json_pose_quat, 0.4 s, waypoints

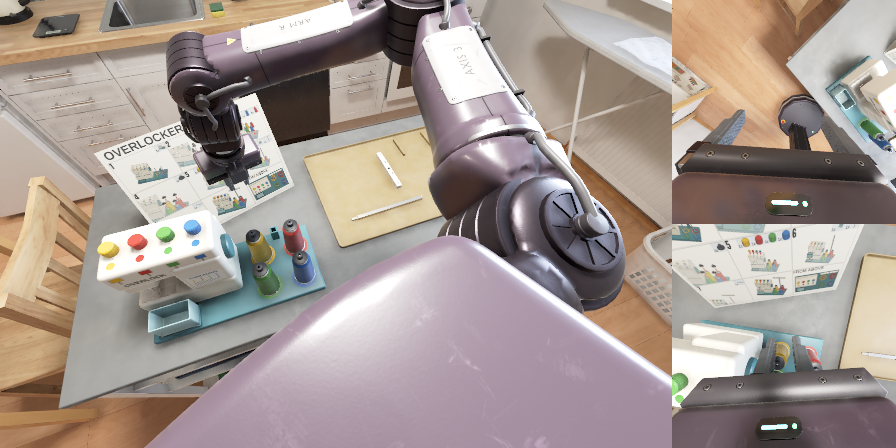R 551 -173 251, 29 -5 -96, -19 -98 -1, 23. L 466 385 396, -4 0 -100, 29 -96 -1, 110. Base. Head -44 57. Camera 106 -47 712, 38 -38 -84, -70 -72 0
{"right": {"position": [0.551, -0.173, 0.251], "rotation": [0.011, 0.984, -0.097, 0.149], "gripper": 0.023}, "left": {"position": [0.466, 0.385, 0.396], "rotation": [0.002, -0.989, -0.149, 0.021], "gripper": 0.110}, "base": [0.000, 0.000, 0.000], "head": [-0.770, 1.000]}

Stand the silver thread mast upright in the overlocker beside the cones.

{"right": {"position": [0.539, -0.263, 0.206], "rotation": [0.034, 0.944, -0.311, 0.106]}, "left": {"position": [0.466, 0.384, 0.397], "rotation": [0.003, -0.989, -0.149, 0.021]}, "head": [-0.769, 1.000]}
